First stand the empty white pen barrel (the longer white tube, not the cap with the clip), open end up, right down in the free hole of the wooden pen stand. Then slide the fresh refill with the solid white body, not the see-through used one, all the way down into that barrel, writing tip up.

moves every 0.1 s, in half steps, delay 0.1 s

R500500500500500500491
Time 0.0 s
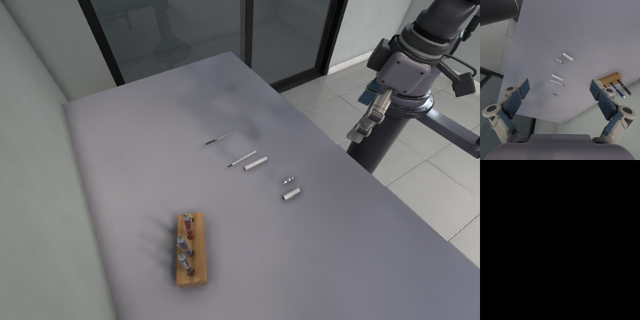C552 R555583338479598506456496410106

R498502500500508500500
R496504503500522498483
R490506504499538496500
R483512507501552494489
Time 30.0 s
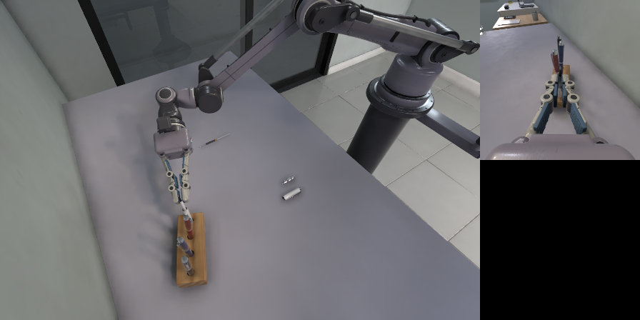C552 R469619318521532408402505480005

R500512500
R500512500
R500510500
R500510498
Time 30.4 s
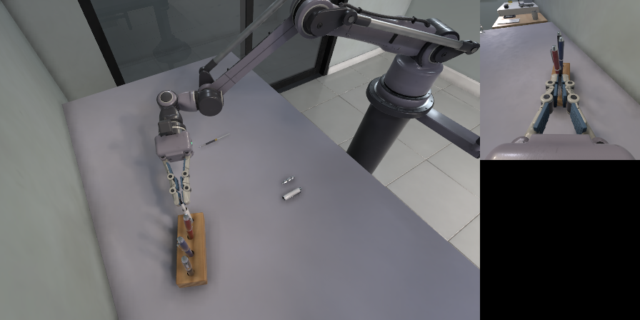C552 R469621318521532408402505480005

R502510498
R502508500
R500504500
hold
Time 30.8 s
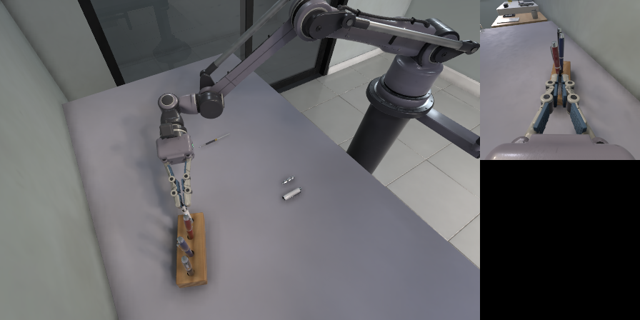C552 R469623318521533408402505480005

hold
hold
R500500500500500500514
hold
hold
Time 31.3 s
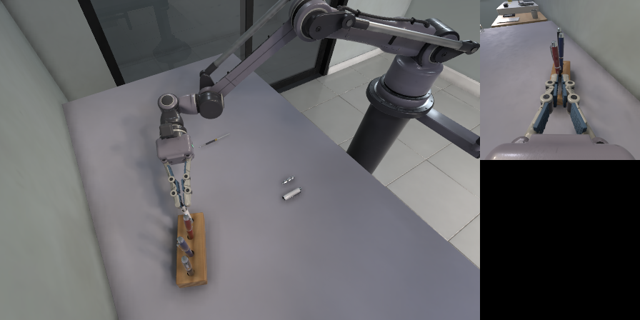C552 R469623318521533408402505480011

hold
R500500502
R495488519
R491474540504500501500
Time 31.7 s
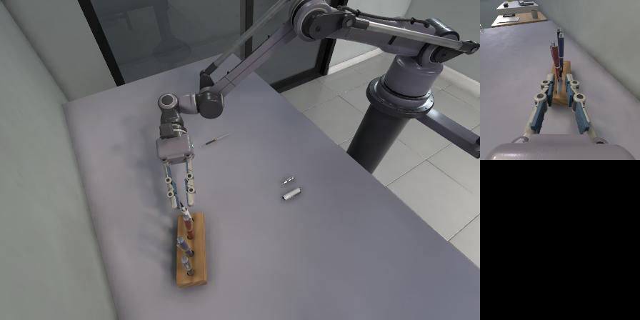C552 R469622319521533408402505480020

R489460553515500503500
R489452555525500506522
R490452546532500509500
R492458534536500508540
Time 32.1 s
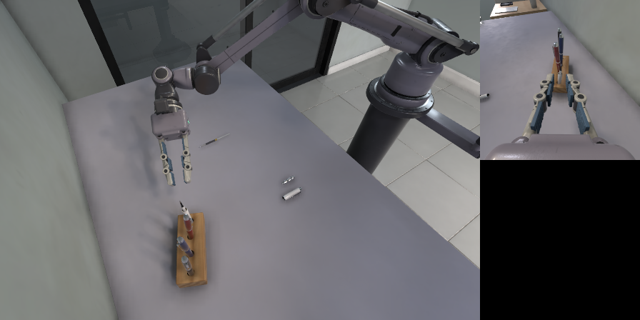C552 R466614330519545413402504480029

R496464525536500508524
R498466523536500508527
R496470521532500509500
R497476515523500506533
